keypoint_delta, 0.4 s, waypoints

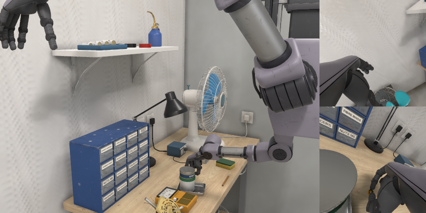R 170 688 1418, -5 100 -3, -59 0 81, 2, tips 16 33 109, 22 55 110, 5 45 64, -12 42 58, -27 38 53. L -297 15 716, 0 100 0, 91 0 -42, 96, tips 15 12 123, 26 -105 124, 5 -106 125, -16 -106 122, -40 -102 103. Base. Camera 729, 0 23 97, 100 0 0

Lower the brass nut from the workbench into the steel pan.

R529499467481499502497499500t501504499i499495498m500499501r500501499l500500500 L500500500 B500500500
